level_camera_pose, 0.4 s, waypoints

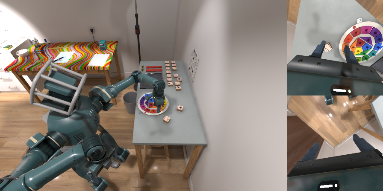R -197 685 249, 0 100 0, 53 0 85, 110. L 58 821 709, -7 100 -2, -26 0 97, 61. Base. Camera 967, -3 70 71, 100 4 0
R451671312500600500553500585110 L514705427493600498474500597061 B500500500

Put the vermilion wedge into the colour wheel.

L515705423500600500488500599061
